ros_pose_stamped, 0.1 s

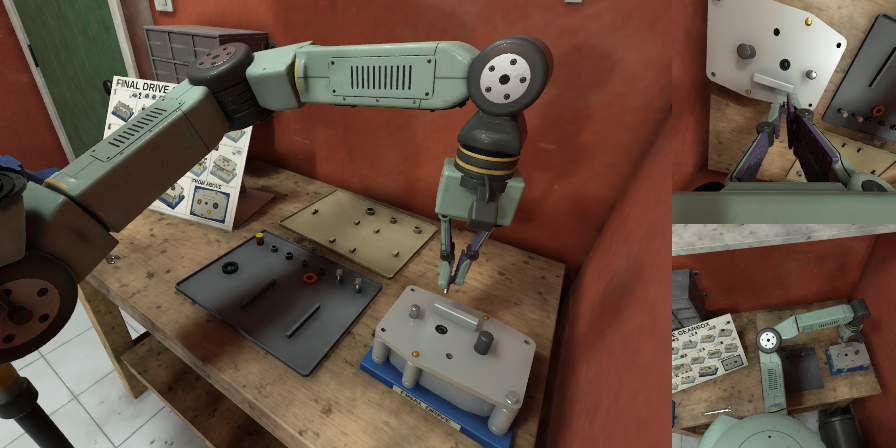R 723 -134 136, -1 0 -100, -72 69 1, 6. Base. Camera 410 -372 432, 40 74 -54, 89 -46 4
pose: {position: {x: 0.7231, y: -0.1343, z: 0.1363}, orientation: {x: 0.391, y: -0.920, z: -0.001, w: 0.006}}
gripper: {position: 0.0063}
base: {forward: 0.0000, left: 0.0000, turn_left: 0.000}

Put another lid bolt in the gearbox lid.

pose: {position: {x: 0.7481, y: -0.1829, z: 0.1393}, orientation: {x: 0.419, y: -0.908, z: 0.004, w: 0.002}}
gripper: {position: 0.0004}
base: {forward: -0.0001, left: 0.0000, turn_left: 0.000}
